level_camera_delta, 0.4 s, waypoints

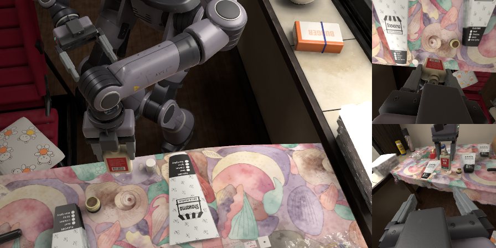R -219 678 667, 53 41 -74, -81 0 -58, 94. L -143 701 432, -1 100 0, -100 -1 -6, 57. Camera 833, 1 81 59, 100 -1 0

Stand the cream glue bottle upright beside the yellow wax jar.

R500500500 L499545477500489500490
